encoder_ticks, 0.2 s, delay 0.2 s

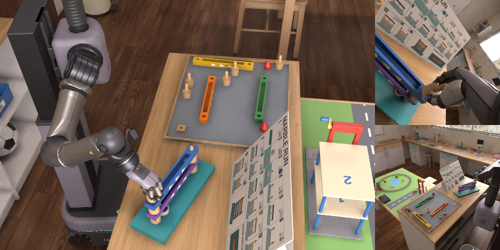R joints 146 119 75 100 -117 -91 6, 310 -577 980, 0 0 -100, 85 -52 0, 25, tips 14 20 105, 17 59 106, 3 56 106, -9 34 56. Torso joints 711. Base. Camera 436 -1287 1961, -2 70 -71, 100 -1 -3
3711,3403,2899,3183,712,1013,2118,25,14,20,105,17,59,106,3,56,106,-9,34,56,711,0,0,2048

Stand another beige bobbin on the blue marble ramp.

3705,3420,2888,3189,708,1030,2116,10,14,39,100,17,51,104,4,49,103,-9,34,56,711,0,0,2048
